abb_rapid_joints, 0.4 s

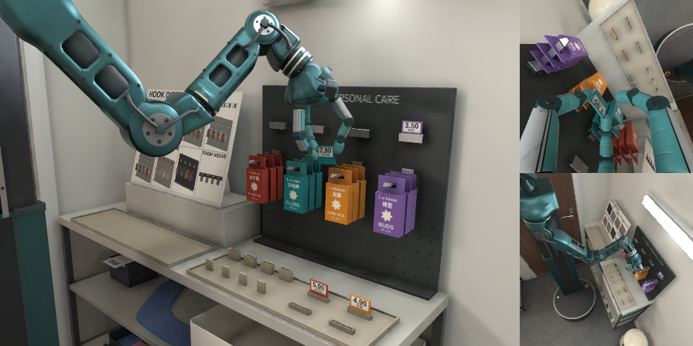R joints -68 33 102 -28 -90 -146, 329 466 294, 12 18 -98, -90 -40 -18, 41, tips 0 -31 152, 22 13 151, -26 15 152. Torso joints 840. Base. Camera 755 -255 427, -61 76 -21, 78 62 0
MoveAbsJ [-68.2,33.0,101.7,-28.1,-90.3,-145.9], vmax, fine, tool0;
g_MoveTo 41.1;
Set_thumb [0.0,-31.0,152.3];
Set_index [21.7,12.6,150.9];
Set_middle [-26.4,15.2,151.9];
Set_torso [839.5];
Set_base [0.0,0.0,0.0];

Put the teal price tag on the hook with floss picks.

MoveAbsJ [-76.5,44.6,93.5,-29.7,-93.6,-139.1], vmax, fine, tool0;
g_MoveTo 26.5;
Set_thumb [0.0,-28.1,151.6];
Set_index [22.1,12.6,150.8];
Set_middle [-22.6,13.0,150.6];
